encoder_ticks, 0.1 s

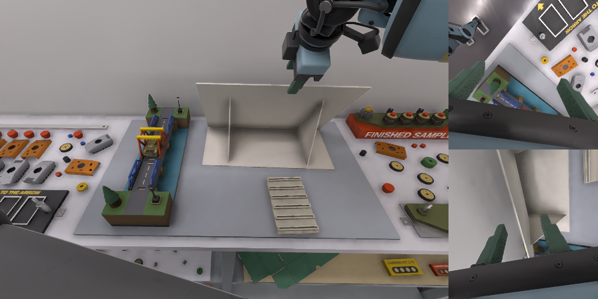R joints 130 14 -101 79 -90 70 -35, 606 -13 1180, 50 12 -86, -84 -19 -51, 52. L joints 85 105 -52 120 -75 102 153, 274 511 1123, -1 -2 -100, 72 70 -2, 110. Torso joints 479. Base. Head 15 46. Camera 140 22 1402, 67 18 -72, 26 -97 0
3532,2202,893,2948,1020,2842,1648,52,3011,3245,1458,3414,1191,3207,3783,110,479,0,0,2048,2219,2571

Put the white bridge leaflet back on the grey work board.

3571,2284,885,3074,1030,2851,1687,84,3012,3245,1459,3414,1191,3208,3783,110,479,0,0,2048,2219,2571
